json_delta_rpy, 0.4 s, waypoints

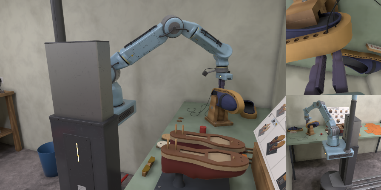R 328 -571 993, 1 -3 -100, 87 49 0, 12. Base. Camera -826 -557 1222, 90 36 -24, 37 -93 -2

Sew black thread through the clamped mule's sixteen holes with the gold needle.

{"arm": {"position": {"x": 0.1, "y": 0.0, "z": -0.1}, "grip": 0.00}, "base": {"forward": -0.1, "left": 0.0, "turn_left": 0.0}}
